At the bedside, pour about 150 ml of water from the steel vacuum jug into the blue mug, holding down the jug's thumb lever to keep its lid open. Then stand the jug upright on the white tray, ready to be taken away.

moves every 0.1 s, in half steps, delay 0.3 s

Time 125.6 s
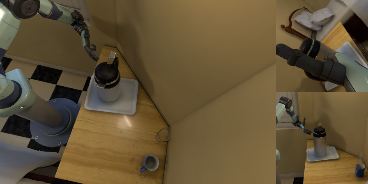C567 R462683393594506467467529410083t622511546i522613621m504606625r487619617l476537554e401604379

hold
hold
hold
hold
hold
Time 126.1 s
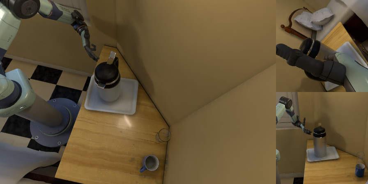C567 R462683393594506467467528410083t622511546i522613621m504606625r487619617l476537554e401604379

hold
hold
hold
hold
hold
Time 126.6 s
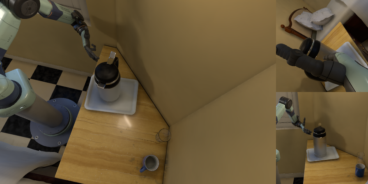C567 R462683393594506467467528410083t622511546i522613621m504606625r487619617l476537554e401604379

hold
hold
hold
hold
hold
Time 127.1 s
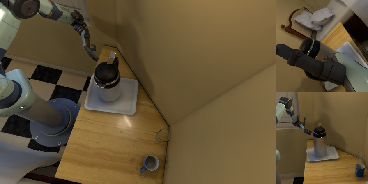C567 R462683393594506467467528410083t622511546i522613621m504606625r487619617l476537554e401604379

done
